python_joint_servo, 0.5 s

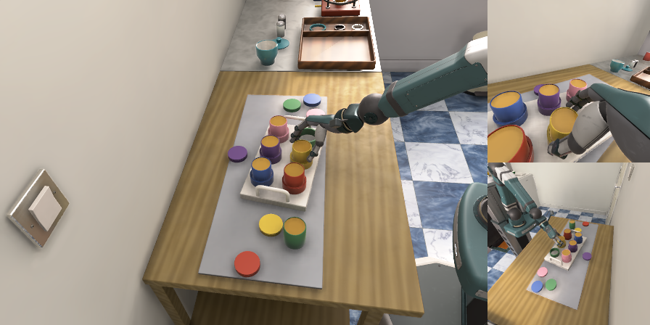R joints 8 5 128 -2 48, 580 -34 86, 39 40 -83, 72 -70 0, 71, tips 15 4 124, 22 89 126, 4 89 126. Torso joints 489. Base. Camera 400 683 806, 32 -62 -72, -92 -37 -10
arm.servo_j([0.134, 0.093, 2.234, -0.030, 0.844])
arm.gripper.move(0.071)
arm.move_thumb(0.015, 0.004, 0.124)
arm.move_index(0.022, 0.089, 0.126)
arm.move_middle(0.004, 0.089, 0.126)
torso.move(0.489)
base.move(0.000, 0.000, 0.000)

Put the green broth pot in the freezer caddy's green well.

arm.servo_j([0.006, -0.008, 2.184, 0.159, 0.774])
arm.move_thumb(0.015, 0.003, 0.124)
arm.move_index(0.021, 0.090, 0.126)
arm.move_middle(0.004, 0.090, 0.126)
